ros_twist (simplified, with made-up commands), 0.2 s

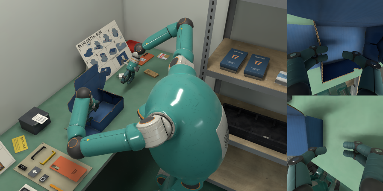R 417 -350 78, 26 51 -82, -4 -84 -54, 37, tips 0 -28 129, 12 25 129, -12 26 130. L 484 -42 70, 10 -38 -92, -25 -90 35, 32, tips 0 25 130, 12 -24 131, -12 -24 131. Base. Camera -188 1023 1201, 26 -73 -63, -95 -33 -1

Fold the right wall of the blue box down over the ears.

right_twist: {linear: {x: 0.002, y: 0.002, z: -0.008}, angular: {x: 0.00, y: 0.00, z: 0.00}}
right_gripper: {position: 0.042}
right_thumb: {thumb_x: 0.000, thumb_y: 0.000, thumb_z: 0.000}
right_index: {index_x: 0.000, index_y: 0.000, index_z: 0.000}
right_middle: {middle_x: 0.000, middle_y: 0.000, middle_z: 0.000}
left_twist: {linear: {x: 0.000, y: 0.000, z: 0.000}, angular: {x: 0.00, y: 0.00, z: 0.00}}
left_gripper: {position: 0.040}
left_thumb: {thumb_x: 0.000, thumb_y: 0.000, thumb_z: 0.000}
left_index: {index_x: 0.000, index_y: 0.000, index_z: 0.000}
left_middle: {middle_x: 0.000, middle_y: 0.000, middle_z: 0.000}
cmd_vel: {linear: {x: 0.000, y: 0.000}, angular: {z: 0.00}}
